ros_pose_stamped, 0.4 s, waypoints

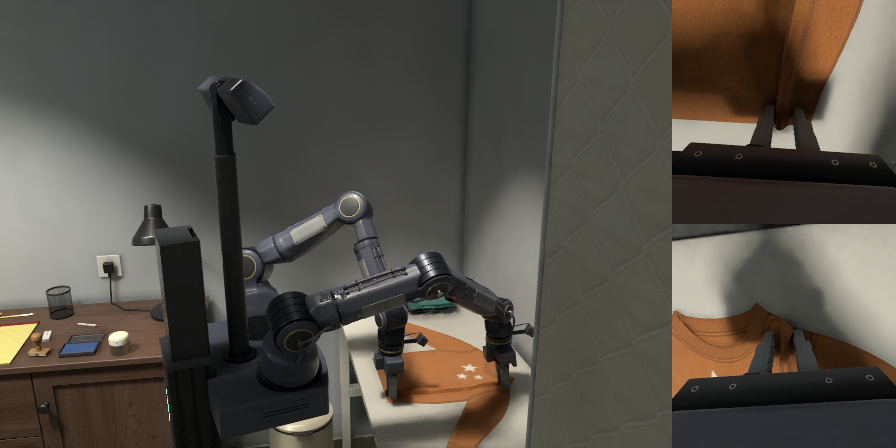R 667 -187 775, 13 -3 -99, -26 -97 0, 23. L 359 -107 774, 1 0 -100, -26 -96 0, 23. Base. Camera -303 -1446 1702, 34 89 -29, 93 -36 -3
right_pose: {position: {x: 0.6671, y: -0.1865, z: 0.7753}, orientation: {x: 0.989, y: -0.131, z: 0.069, w: 0.007}}
right_gripper: {position: 0.0232}
left_pose: {position: {x: 0.3592, y: -0.1067, z: 0.7745}, orientation: {x: 0.991, y: -0.132, z: 0.003, w: 0.002}}
left_gripper: {position: 0.0226}
base: {forward: 0.0000, left: 0.0000, turn_left: 0.000}

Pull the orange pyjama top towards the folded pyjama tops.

right_pose: {position: {x: 0.6666, y: -0.1869, z: 0.7723}, orientation: {x: 0.989, y: -0.131, z: 0.069, w: 0.007}}
right_gripper: {position: 0.0262}
left_pose: {position: {x: 0.3586, y: -0.1069, z: 0.7722}, orientation: {x: 0.991, y: -0.132, z: 0.001, w: 0.000}}
left_gripper: {position: 0.0256}
base: {forward: -0.0001, left: 0.0000, turn_left: 0.000}
